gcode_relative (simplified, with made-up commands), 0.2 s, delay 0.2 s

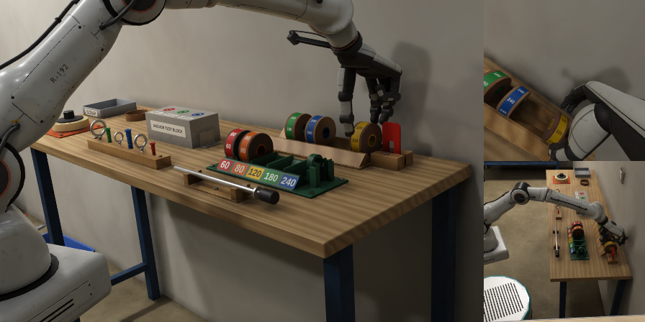R 782 -367 92, 0 0 -100, 94 -34 0, 89, tips 21 12 177, 34 121 178, 9 121 178, -14 57 94, -31 55 85. Base. Camera -441 -742 417, 83 48 -30, 47 -88 -9

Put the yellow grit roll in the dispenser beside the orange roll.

G91 G1 X-0.1 Y-0.3 Z-10.9 A0.0 B0.0 C0.0 S84.9
M100 (thumb) -0.4 -4.5 0.0
M100 (index) 0.5 1.3 0.0
M100 (ring) -0.5 -0.4 1.8
M100 (little) 0.4 -0.5 1.5
